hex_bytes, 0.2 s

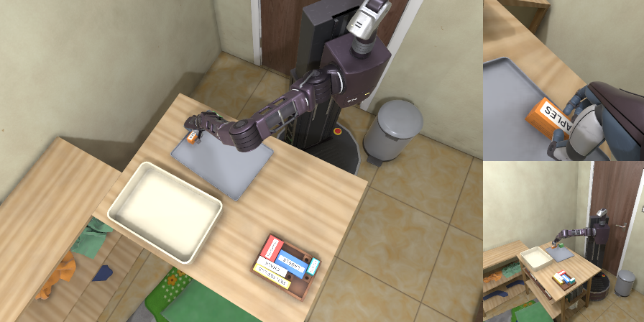R -294 1317 677, 0 100 0, -85 0 52, 14, tips 14 20 90, 14 56 91, 5 36 62, -9 34 55, -18 33 50. Base. Camera 2148, -6 92 38, 100 7 0

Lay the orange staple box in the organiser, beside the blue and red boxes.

800800800800800800FFF7FF8487F18037C47E78008007E68017FF7DA80A8007E9800800800
